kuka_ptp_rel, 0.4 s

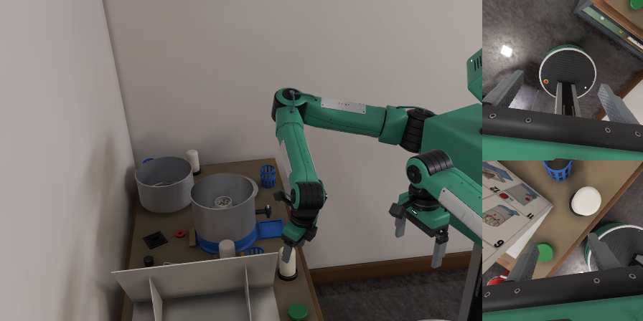R joints 104 36 -109 110 -92 85 -46, 556 -177 184, 10 -20 -97, -88 -47 1, 72. L joints 108 40 -80 126 -66 99 -91, 404 128 359, 1 0 -100, 0 -100 0, 110. Torso joints 639. Base. Camera 1107 805 1150, -33 -79 -51, -91 42 -6

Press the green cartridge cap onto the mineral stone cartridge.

R: PTP_REL {A1 -6.52, A2 -9.51, A3 -1.18, A4 -6.84, A5 -5.33, A6 -6.37, A7 -9.16}
L: PTP_REL {A1 0.11, A2 0.00, A3 0.08, A4 0.00, A5 0.14, A6 0.06, A7 0.03}
SET_torso({t1 -0.9})
